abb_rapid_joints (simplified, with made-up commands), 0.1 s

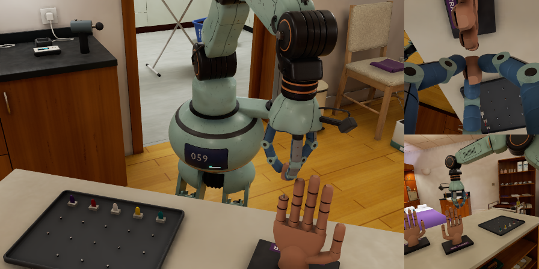R joints -28 31 64 -3 78 75, 522 267 261, 0 0 -100, 68 -74 0, 15, tips 0 -15 146, 14 8 146, -13 8 146. Torso joints 285. Base. Camera 1192 267 684, -85 -21 -48, -25 97 1
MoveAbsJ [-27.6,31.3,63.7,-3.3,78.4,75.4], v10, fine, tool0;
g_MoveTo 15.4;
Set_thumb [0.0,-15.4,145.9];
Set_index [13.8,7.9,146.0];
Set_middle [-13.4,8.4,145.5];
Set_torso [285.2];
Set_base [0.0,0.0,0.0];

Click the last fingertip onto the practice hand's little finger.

MoveAbsJ [-27.4,31.0,64.6,-3.1,77.5,75.0], v40, fine, tool0;
g_MoveTo 0.7;
Set_thumb [0.0,5.2,134.8];
Set_index [-11.2,-8.1,128.0];
Set_middle [11.0,-6.2,128.6];
Set_base [0.0,-0.1,0.0];
